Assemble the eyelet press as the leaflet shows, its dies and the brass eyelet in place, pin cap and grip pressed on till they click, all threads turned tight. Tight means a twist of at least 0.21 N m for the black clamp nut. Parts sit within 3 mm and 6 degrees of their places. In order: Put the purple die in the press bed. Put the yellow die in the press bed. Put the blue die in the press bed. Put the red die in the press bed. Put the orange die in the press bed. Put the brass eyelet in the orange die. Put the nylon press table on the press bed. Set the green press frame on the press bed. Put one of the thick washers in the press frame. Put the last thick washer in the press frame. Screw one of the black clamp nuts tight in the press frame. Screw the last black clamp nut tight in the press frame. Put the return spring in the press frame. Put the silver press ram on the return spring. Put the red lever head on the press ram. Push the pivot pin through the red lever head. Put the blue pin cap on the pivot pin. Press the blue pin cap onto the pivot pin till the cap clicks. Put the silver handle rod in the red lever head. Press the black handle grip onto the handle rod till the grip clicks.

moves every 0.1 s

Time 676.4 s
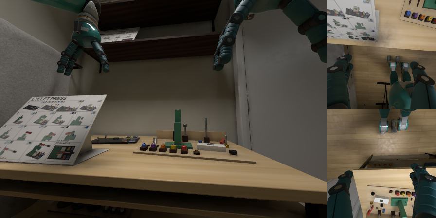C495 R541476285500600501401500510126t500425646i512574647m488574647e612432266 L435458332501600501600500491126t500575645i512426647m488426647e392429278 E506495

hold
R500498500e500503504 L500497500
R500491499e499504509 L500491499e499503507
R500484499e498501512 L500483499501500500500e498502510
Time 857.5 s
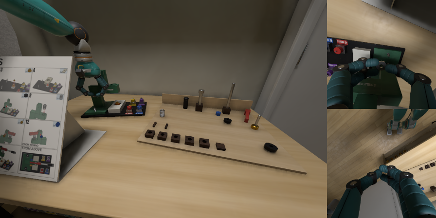C526 R589480228501600501420500560000t500493645i512503646m488503646e614441160 L422540366500600506402501480011t500516630i512487631m488487631e389449304 E537526

L482520500501486500500
L487522500501490500500
L493518500500495500500
L498512500500498500500
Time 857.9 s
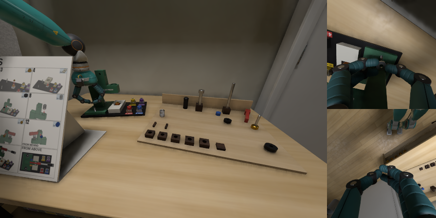C526 R589480228501600501420500560000t500493645i512503646m488503646e614441160 L417548366499600506405501467011t500516630i512487631m488487631e388451304 E537526

L500506500
hold
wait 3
L500501500
L500504500
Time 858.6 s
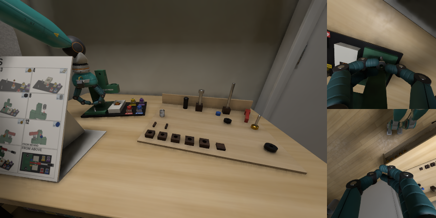C526 R589480228501600501420500560000t500493645i512503646m488503646e614441160 L417549366499600507406501467011t500516630i512487631m488487631e389452305 E537526

L500506500
L500506500
L500506500
L500506499
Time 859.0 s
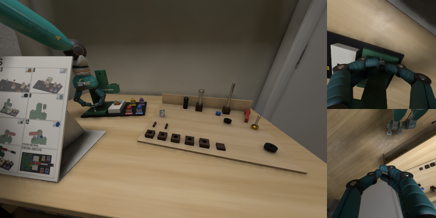C526 R589480228501600501420500560000t500493645i512503646m488503646e614441160 L417552366499600507406501467011t500516630i512487631m488487631e389453306 E537526

L500505499
L500505500
L500506501
L500506500
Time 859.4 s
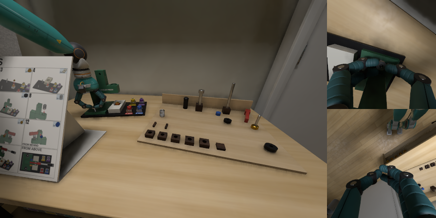C526 R589480228501600501420500560000t500493645i512503646m488503646e614441160 L417554366499600507406501467011t500516630i512487631m488487631e389454306 E537526

L500506500
L500506500
L500506500
L500505500
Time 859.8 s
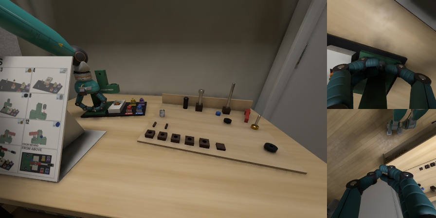C526 R589480228501600501420500560000t500493645i512503646m488503646e614441160 L417557366499600507406501467011t500516630i512487631m488487631e390456307 E537526

L500505500
L500506500
hold
L500500500
